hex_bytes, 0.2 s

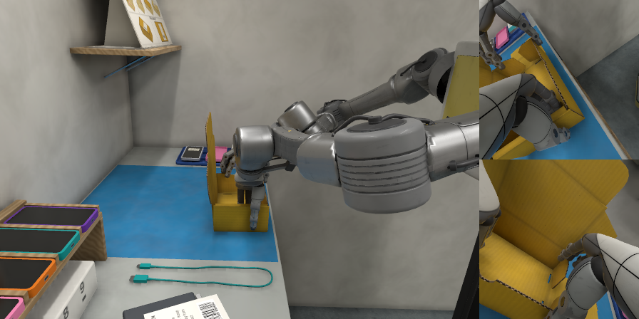R 33 397 946, -17 98 1, -98 -17 2, 102, tips 10 -5 134, 25 107 136, 6 120 132, -12 112 131. L 48 440 755, 0 97 -22, 2 -22 -97, 14, tips 16 -34 134, 25 -64 135, 7 -65 135, -12 -62 132. Base. Camera 1316, 1 34 94, 100 -3 0

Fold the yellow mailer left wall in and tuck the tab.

80080080080080080035E80482C8078007EA8068008008008007F18008018097D78BD808803DFB800800800800800800800800800800800800800800800
